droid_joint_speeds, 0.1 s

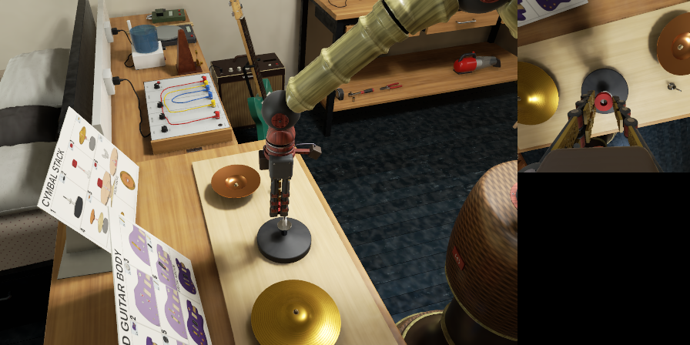R joints 9 29 22 84 0 44 -10, 662 -97 168, 1 -1 -100, 2 -100 1, 32. Torso joints 300. Base. Camera 733 647 921, -2 -75 -66, -100 5 -2

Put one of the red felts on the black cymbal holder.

[0.01, -0.03, 0.02, 0.06, 0.00, -0.05, -0.01, 0.79, 0.000, 0.000, 0.000, 0.00]
